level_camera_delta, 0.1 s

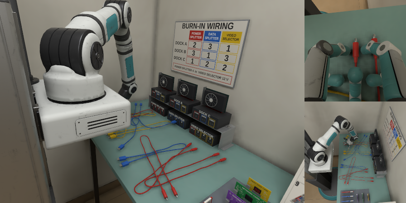R -241 499 898, -50 82 -28, 30 46 83, 36, tips 0 -29 145, 29 -9 146, 16 22 108, 13 -17 93, -26 -9 108. Base. Camera 1305, 2 36 93, 100 -6 0

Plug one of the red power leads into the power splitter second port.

R500503501500500500500t500500500i500500500m500500500r500500500l500500500 B500500500
